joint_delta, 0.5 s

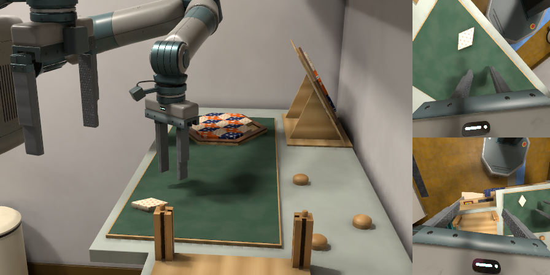R joints 120 46 -92 118 -62 98 -107, 475 -218 263, 0 0 -100, 0 100 0, 128. L joints 107 37 -108 125 -83 76 -27, 480 148 59, 0 1 -100, -92 38 0, 52. Torso joints 586. Base. Camera 940 -812 500, -35 88 -32, 93 37 0

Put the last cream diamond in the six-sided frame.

L481365523455505483422500 B500500500
